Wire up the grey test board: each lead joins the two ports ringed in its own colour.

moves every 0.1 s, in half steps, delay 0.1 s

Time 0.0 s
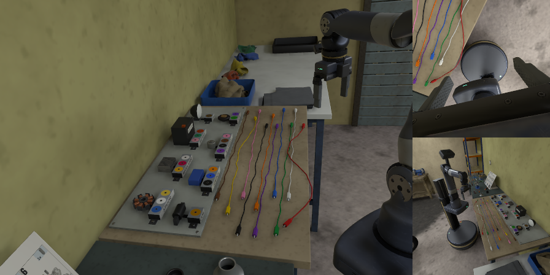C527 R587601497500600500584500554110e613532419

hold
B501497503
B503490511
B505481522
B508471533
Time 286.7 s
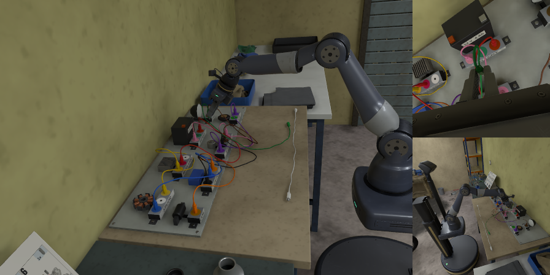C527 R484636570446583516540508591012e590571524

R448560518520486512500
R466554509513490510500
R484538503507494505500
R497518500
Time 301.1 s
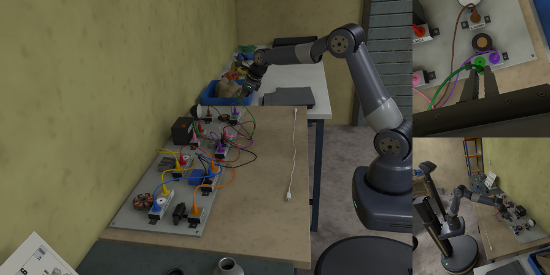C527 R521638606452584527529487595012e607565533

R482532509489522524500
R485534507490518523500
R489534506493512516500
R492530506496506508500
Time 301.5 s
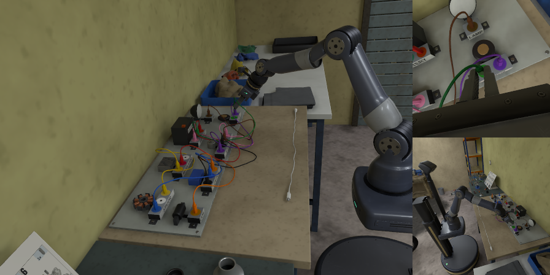C527 R517646608443577528543499590012e605567536

R494516502500502503500
R500504500
hold
hold
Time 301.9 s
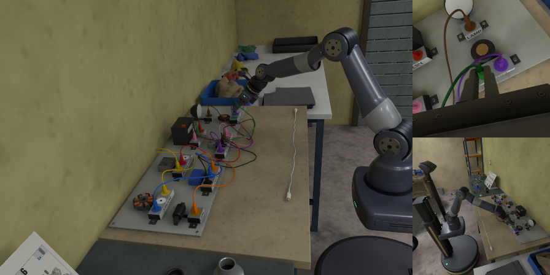C527 R517648608442576528544500590012e604568537

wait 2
R499508498
R497516500500500503500
R497518500
R500512500
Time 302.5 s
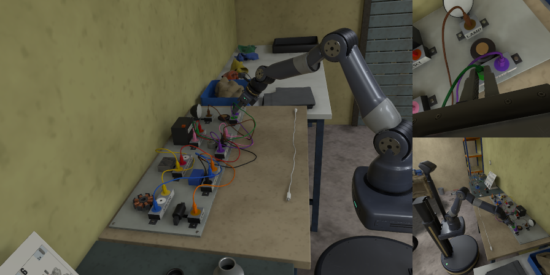C527 R516651608441576528544501590012e603569538

R500510497
R502508499
R500508500
R498508501
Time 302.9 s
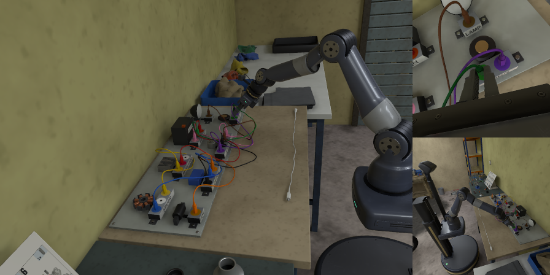C527 R516653608441576528544501590012e603570538

R500510500
R502514499
R502518499
R503522498
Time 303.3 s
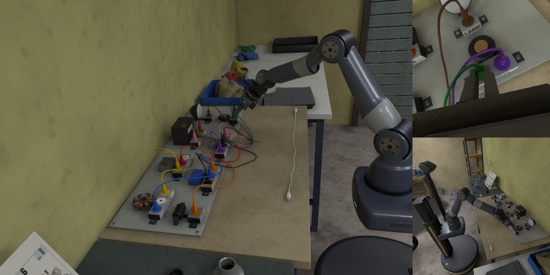C527 R516654608440575529544501590012e602570539

R503528498
R503528498
hold
R503524498
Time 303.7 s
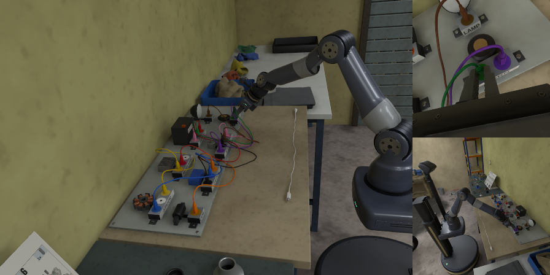C527 R516656608440574529544500590012e602571539

hold
hold
R503508498
R503496498
R503494498
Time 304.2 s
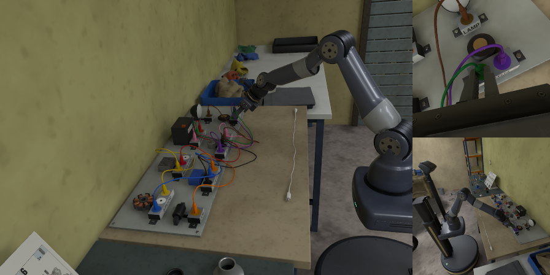C527 R516656608440575529544501590012e602571539

hold
hold
R502498499
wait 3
R502498499500500500510
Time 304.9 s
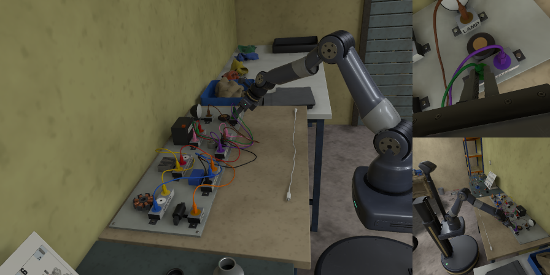C527 R516656608441576528544501590012e602571539

R502498499500500500509
hold
hold
R506494498
